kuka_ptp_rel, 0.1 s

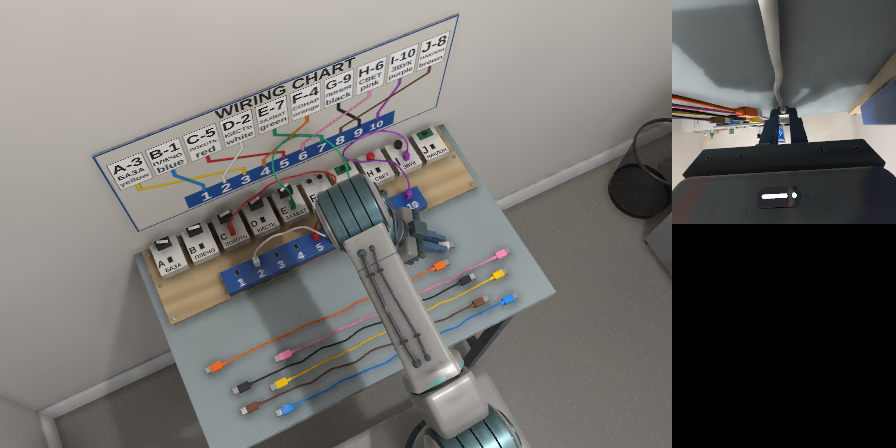R joints -3 68 -15 99 -54 49 -24, 471 -241 17, -31 -76 -57, 93 -37 -1, 14. Torso joints 590. Base. Camera 41 237 1358, 39 -20 -90, -44 -90 1

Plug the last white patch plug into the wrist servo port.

PTP_REL {A1 -0.04, A2 -0.75, A3 -0.05, A4 0.49, A5 0.01, A6 0.13, A7 -0.26}
GRIP(0.0)
